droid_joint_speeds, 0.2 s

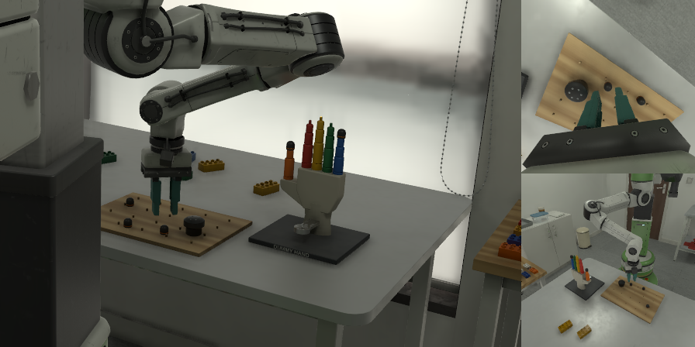R joints 47 88 -124 127 66 -65 61, 726 33 66, 0 0 -100, -43 91 0, 27. Torso joints 413. Base. Camera -857 -365 651, 95 12 -29, 15 -99 6

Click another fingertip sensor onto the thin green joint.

[-0.01, -0.16, -0.13, -0.12, -0.18, 0.04, 0.00, 0.72, 0.000, 0.000, 0.000, 0.00]
